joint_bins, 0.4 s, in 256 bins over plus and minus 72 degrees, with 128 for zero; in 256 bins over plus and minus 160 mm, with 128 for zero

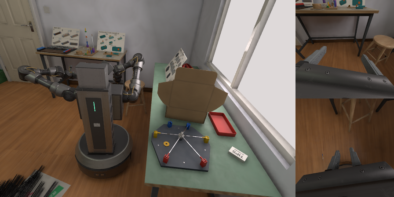R joints 131 12 -107 133 -69 3 29, 446 -97 590, 42 0 -91, 0 -100 0, 30. L joints -11 112 24 144 -35 -35 -55, 507 350 707, 93 -17 -34, -25 -95 -21, 110. Torso joints 228. Base. Camera -1063 -287 1395, 85 -8 -52, -5 -100 7

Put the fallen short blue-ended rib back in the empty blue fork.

128 128 128 128 128 128 128 71 128 128 128 128 128 128 128 255 121 128 128 128
